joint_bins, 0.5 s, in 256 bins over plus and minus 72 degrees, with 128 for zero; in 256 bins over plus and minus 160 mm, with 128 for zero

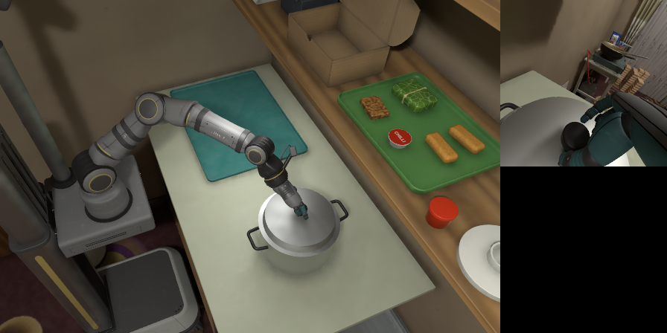R joints -11 50 -62 76 28 39 57, 570 -316 990, 37 0 -93, -1 -100 -1, 32, tips 13 9 105, 13 70 106, 5 37 57. Torso joints 518. Base. Camera 192 -879 1952, 24 60 -76, 93 -38 -1

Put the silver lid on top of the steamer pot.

127 122 124 122 124 138 128 103 128 128 128 127 127 128 128 128 130 128 128 128 128
